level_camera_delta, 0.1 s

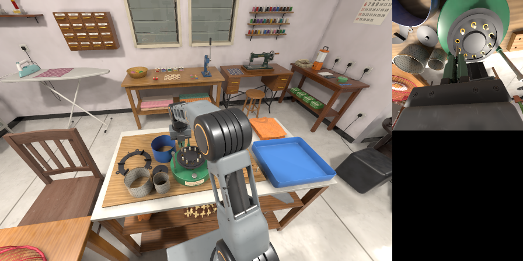R -73 526 527, 0 100 0, 98 0 17, 6. Base. Camera 744, 0 64 76, 100 0 0

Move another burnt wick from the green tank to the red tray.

R502499501501500499494 B500500500
